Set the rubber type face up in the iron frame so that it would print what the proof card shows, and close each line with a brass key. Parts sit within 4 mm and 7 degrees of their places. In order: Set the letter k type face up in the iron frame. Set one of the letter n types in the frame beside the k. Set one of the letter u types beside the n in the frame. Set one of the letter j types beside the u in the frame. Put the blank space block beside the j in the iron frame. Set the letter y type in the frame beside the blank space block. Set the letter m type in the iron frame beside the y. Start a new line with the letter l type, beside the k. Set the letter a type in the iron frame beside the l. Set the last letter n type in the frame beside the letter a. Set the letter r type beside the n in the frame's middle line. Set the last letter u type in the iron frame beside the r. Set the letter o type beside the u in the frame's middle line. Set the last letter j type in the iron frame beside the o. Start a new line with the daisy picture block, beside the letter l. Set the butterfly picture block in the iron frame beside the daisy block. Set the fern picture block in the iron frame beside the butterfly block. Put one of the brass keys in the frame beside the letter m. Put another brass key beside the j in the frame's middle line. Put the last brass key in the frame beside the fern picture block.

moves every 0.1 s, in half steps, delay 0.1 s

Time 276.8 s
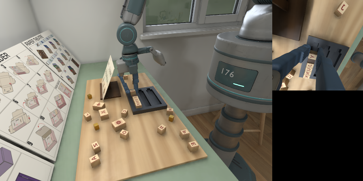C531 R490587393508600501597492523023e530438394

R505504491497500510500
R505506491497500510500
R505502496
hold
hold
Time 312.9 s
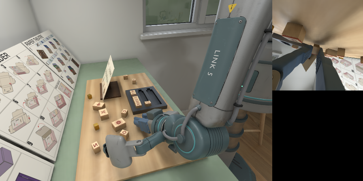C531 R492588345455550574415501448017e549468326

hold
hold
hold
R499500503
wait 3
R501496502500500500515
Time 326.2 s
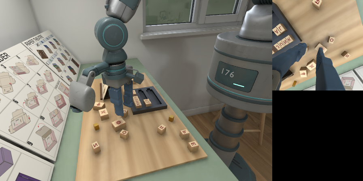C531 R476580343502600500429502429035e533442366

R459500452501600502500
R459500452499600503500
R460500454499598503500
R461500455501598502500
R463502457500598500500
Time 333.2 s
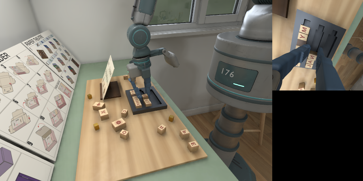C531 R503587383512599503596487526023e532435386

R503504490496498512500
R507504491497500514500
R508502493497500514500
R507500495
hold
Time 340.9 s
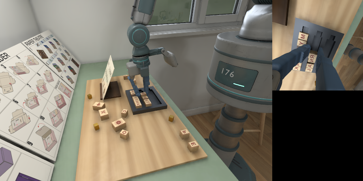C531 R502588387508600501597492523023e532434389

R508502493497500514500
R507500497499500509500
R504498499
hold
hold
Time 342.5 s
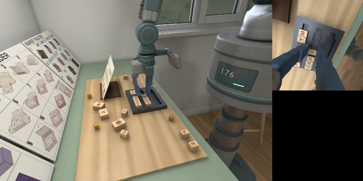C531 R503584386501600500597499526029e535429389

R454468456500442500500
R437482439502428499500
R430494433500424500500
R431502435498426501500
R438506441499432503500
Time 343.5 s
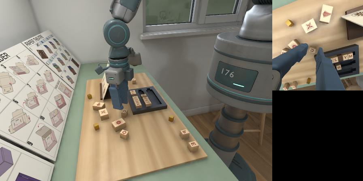C531 R479582363501600500535500594031e531439377

R503498501500500500500
hold
hold
hold
R501512497
R499528496500502500500
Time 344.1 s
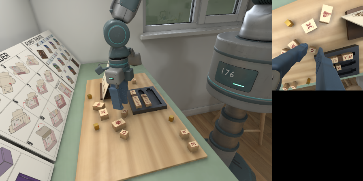C531 R479584363501600500535500594031e531440377

R499536496
R500534496
R502522495
R500510496
hold
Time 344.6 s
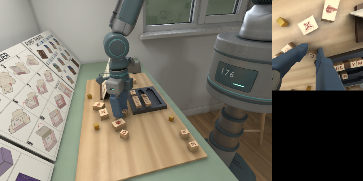C531 R478591362501600500536500593031e528446375

R502498499
R502498499501500502483
hold
hold
hold
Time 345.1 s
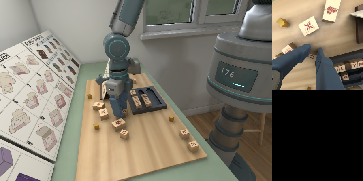C531 R478592362501600500536500593023e528446375

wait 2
R504472499
R512448502499506498500
R541440516503528497500
R570452535507552495500
R585472556509570494500
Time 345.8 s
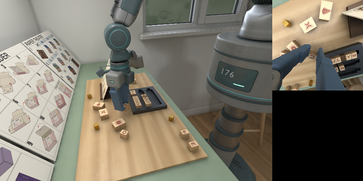C531 R484582365502600501549498587023e534435377

R585490578508576493500
R569502591507574491500
R549506595504570490500
R527510579503558492500
R512510558504542494500
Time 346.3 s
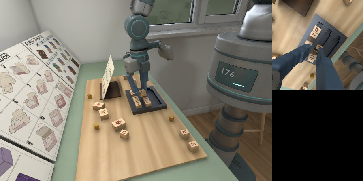C531 R501581386510599503592489537023e534430390

R506506530503522497500
R504502509
hold
hold
R500496500500500500500
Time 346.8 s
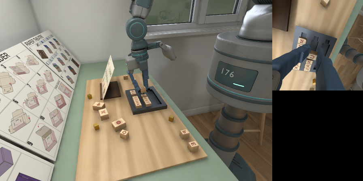C531 R502583392513599503596487523023e533431393

hold
R502498499
hold
hold
hold
R503500503
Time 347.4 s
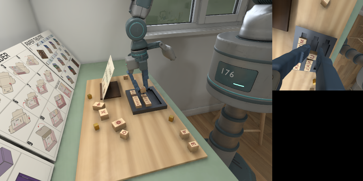C531 R502583392513599503596487523023e533432393

R501504504
R501512504
R503518501
R502516499
R501510497
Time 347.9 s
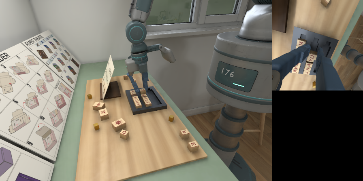C531 R501587393513599503596487523023e531435393

R500504494
R498502490
R500502489499500507500
R503504492496500512500
R505504491495500515500
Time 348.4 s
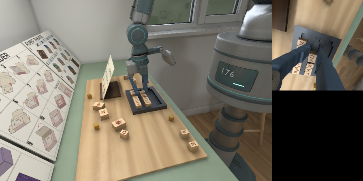C531 R501588391508600502597492523023e532434392

R508502493497500514500
R507500495499500509500
hold
hold
R505496502500500500510
R507496501500500500505
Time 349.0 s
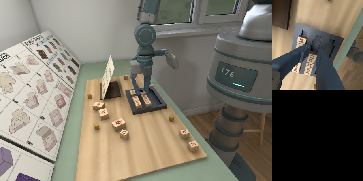C531 R502588390501600500597499523023e532433392

hold
hold
hold
hold
hold
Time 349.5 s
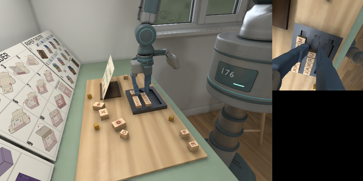C531 R502588390501600500597499523028e532433392

hold
R504476499500506500500
R501456493498516501506
R496460480499544503500
R489476468500574500500
R482486455499590498500
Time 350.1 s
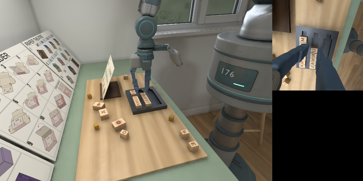C531 R501581387501600500600499491034e536428390

R480488450500596500500
R481492447500598500500
R478494446498598501500
R478496444498598501500
R479494442498598501500
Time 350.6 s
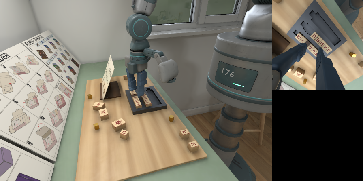C531 R495580372501600500553500415034e536430381

R477496442498596501500
R477498442498596501500
R477498442498598501500
R477498442498598501500
R479500442500598500500
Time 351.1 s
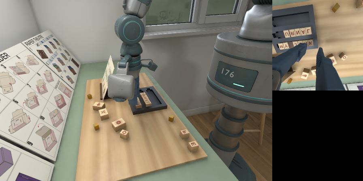C531 R488580357502600500463500407034e536434372

R477500442501598502500
R477500442499596503500
R478500444498596501500
R478500446498598501500
R479502448500598500500
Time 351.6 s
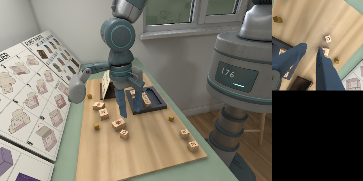C531 R481581342502600500404501474034e535440364

R481502452500594500500
R484502459501586502500
R489502472501568502500
R494502481500548500500
R498502490498526501500
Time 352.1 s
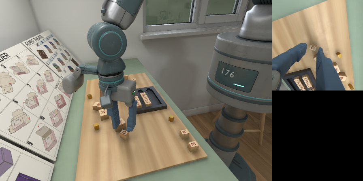C531 R477582332502600500410501543034e534446359

hold
hold
R502498499
R502498499
hold
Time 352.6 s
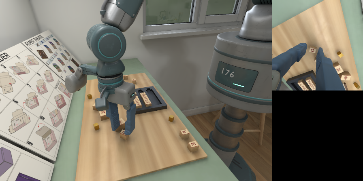C531 R477583331501600499411501546034e534446359

hold
R500512500500504500500
R499528498500506500500
R501536497
R505534496
R507524497
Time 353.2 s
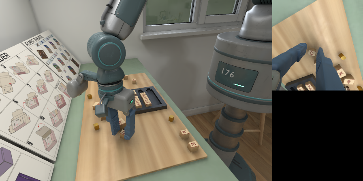C531 R477589331501600500413501549034e532452357

R507510497
hold
hold
hold
R503498501500500500480
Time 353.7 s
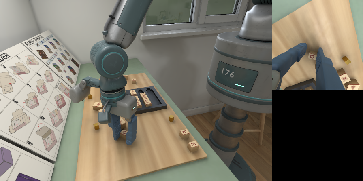C531 R478592330501600499413501549034e532452357

hold
hold
hold
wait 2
R503470501
R504446505500494500500
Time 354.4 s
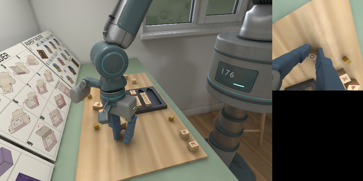C531 R478591330501600500413501549023e532451357

R509446518501462502500
R513464533503428501500
R516478545501410502500
R519484553499404503500
R521488558500402504500
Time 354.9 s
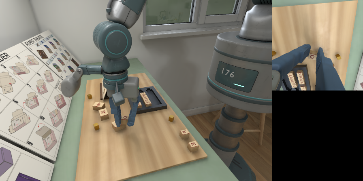C531 R480581338500600500400500495023e535440363

R523492562499402503500
R523494562499402503500
R523496564498402501500
R525496563498400501500
R525498563498400501500
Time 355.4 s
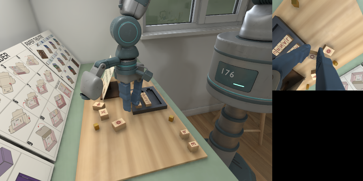C531 R486580355499600496444496417023e535433374

R523498564496400501500
R526500565497400499500
R526500565497400499500
R526500565497400499500
R526500565499400498500
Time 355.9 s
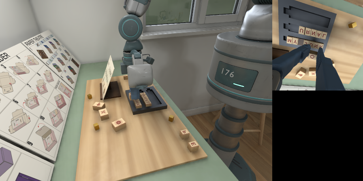C531 R492580372504600492535491407023e534431386

R525500563499400498500
R524502561499400496500
R526502559500400496500
R522502556501404497500
R519502548501412497500
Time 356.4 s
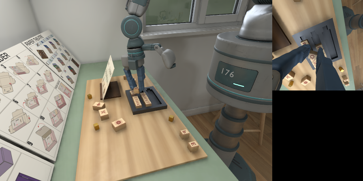C531 R498581389512599496596488474023e534431394

R514504535501430497500
R509504522502450499500
R506502510502472499500
hold
hold
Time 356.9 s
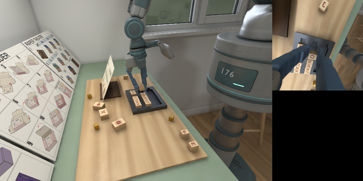C531 R501583396514599502596486523023e533432396

R502498499501500502500
hold
hold
hold
R503510501
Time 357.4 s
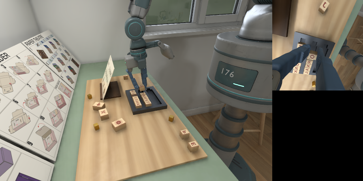C531 R501583396513599503596487523023e533432396

R503522501
R502522499
R501512497
R499504496
R496502495499498503500
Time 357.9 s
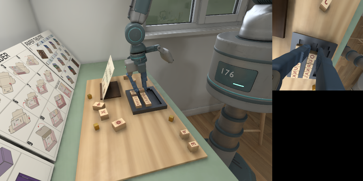C531 R500587396513599503597487522023e531435396

R499502492499498507500
R503502492496500512500
R507504491495500515500
R508502493497500514500
R507500495499500509500
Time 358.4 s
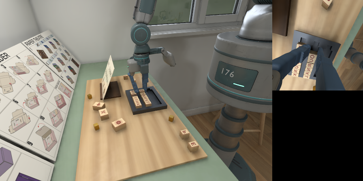C531 R501588395502600500597498523023e532434395

hold
hold
R505496502499500498510
R507496501500500500505
hold
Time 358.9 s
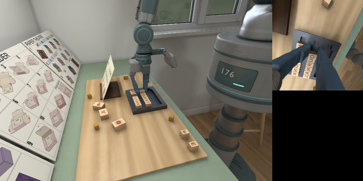C531 R501588395501600500597499523029e532433396

hold
hold
hold
hold
R505474502500504500500
R505454507500514500506
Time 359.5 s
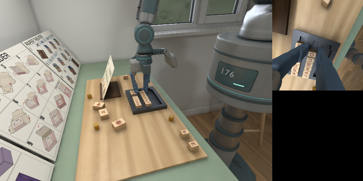C531 R502588395501600500597499523028e533432396

R499456520500542500500
R491472532500568500500
R485484543500584500500
R485490549500590500500
R486494551500592500500
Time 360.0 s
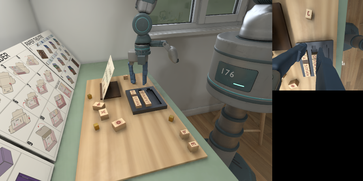C531 R499580402501600500595499468034e536427402

R484498552501592502500
R484500552501592502500
R485502549500592500500
R486502546500588500500
R487504542501580502500
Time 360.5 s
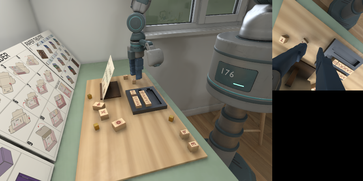C531 R494580416501600500536499407034e535430411

R490506530501564502500
R496504517501546502500
R499502509501524502500
R501500504500508500500
R503500501
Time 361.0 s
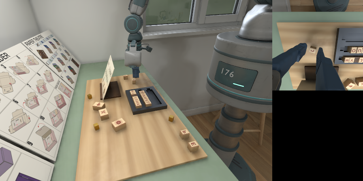C531 R492582422501600500492500400034e534432414

hold
hold
hold
hold
R503512497
R502526495
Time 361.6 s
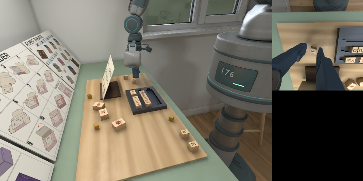C531 R492583422501600500492500400034e534433414

R501536497
R501534504
R505524507
R504508505
R503500503
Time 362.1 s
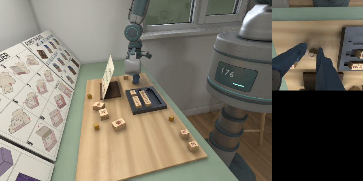C531 R492591423501600500492500400034e530439415

hold
R502498499
R502496499501500502480
R502496499
hold
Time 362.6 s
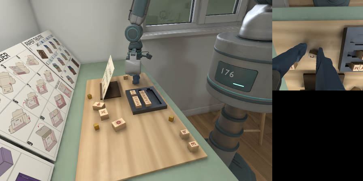C531 R492591423500600500492500400024e530439416

R502498499
hold
hold
R504472499
R503448497499494498500
R507444486497466499500
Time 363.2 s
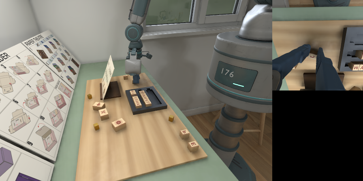C531 R492588423500600500493500400023e533435415

R511458474496434500500
R514474464495414498500
R514486460494408496500
R515494457494406496500
R517498457496406495500
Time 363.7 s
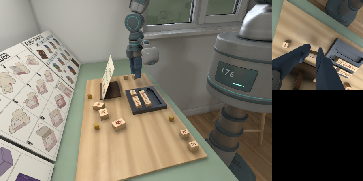C531 R495580415504600496558495419023e535430410

R519500456496406495500
R517502457498406494500
R517504461498410494500
R515504466500418494500
R509504475500434496500
